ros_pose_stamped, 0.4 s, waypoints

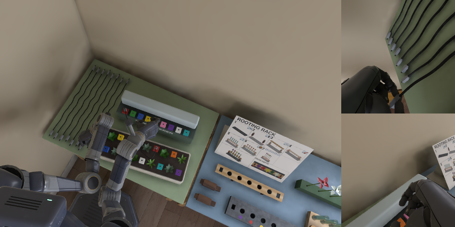R 571 -88 310, 56 44 -71, 62 -79 0, 17, tips 17 25 107, 17 70 108, 6 44 74, -10 40 66, -21 39 59. L 376 169 58, -50 -21 -84, 22 -97 11, 1, tips 18 -35 106, 18 -58 107, 7 -45 62, -10 -43 56, -22 -42 51. Base. Camera 200 -272 1477, 36 7 -93, 40 -91 8
right_pose: {position: {x: 0.5710, y: -0.0881, z: 0.3099}, orientation: {x: -0.873, y: -0.300, z: -0.362, w: 0.127}}
right_gripper: {position: 0.0172}
right_thumb: {thumb_x: 0.0167, thumb_y: 0.0247, thumb_z: 0.1067}
right_index: {index_x: 0.0168, index_y: 0.0699, index_z: 0.1082}
right_middle: {middle_x: 0.0058, middle_y: 0.0439, middle_z: 0.0742}
right_ring: {ring_x: -0.0102, ring_y: 0.0405, ring_z: 0.0657}
right_little: {little_x: -0.0215, little_y: 0.0389, little_z: 0.0591}
left_pose: {position: {x: 0.3756, y: 0.1685, z: 0.0579}, orientation: {x: 0.955, y: 0.093, z: -0.270, w: 0.086}}
left_gripper: {position: 0.0014}
left_thumb: {thumb_x: 0.0181, thumb_y: -0.0352, thumb_z: 0.1055}
left_index: {index_x: 0.0184, index_y: -0.0584, index_z: 0.1070}
left_middle: {middle_x: 0.0066, middle_y: -0.0449, middle_z: 0.0624}
left_ring: {ring_x: -0.0101, ring_y: -0.0429, ring_z: 0.0560}
left_little: {little_x: -0.0218, little_y: -0.0418, little_z: 0.0510}
base: {forward: 0.0000, left: 0.0000, turn_left: 0.000}

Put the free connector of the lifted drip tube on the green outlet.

right_pose: {position: {x: 0.5706, y: -0.0882, z: 0.3100}, orientation: {x: -0.873, y: -0.300, z: -0.362, w: 0.127}}
right_gripper: {position: 0.0171}
right_thumb: {thumb_x: 0.0167, thumb_y: 0.0245, thumb_z: 0.1067}
right_index: {index_x: 0.0164, index_y: 0.0699, index_z: 0.1081}
right_middle: {middle_x: 0.0057, middle_y: 0.0439, middle_z: 0.0743}
right_ring: {ring_x: -0.0102, ring_y: 0.0405, ring_z: 0.0659}
right_little: {little_x: -0.0212, little_y: 0.0389, little_z: 0.0591}
left_pose: {position: {x: 0.4100, y: 0.1763, z: 0.1539}, orientation: {x: 0.989, y: -0.004, z: -0.128, w: 0.081}}
left_gripper: {position: 0.0000}
left_thumb: {thumb_x: 0.0184, thumb_y: -0.0421, thumb_z: 0.1025}
left_index: {index_x: 0.0195, index_y: -0.0519, index_z: 0.1031}
left_ring: {ring_x: -0.0101, ring_y: -0.0432, ring_z: 0.0560}
left_little: {little_x: -0.0214, little_y: -0.0418, little_z: 0.0509}
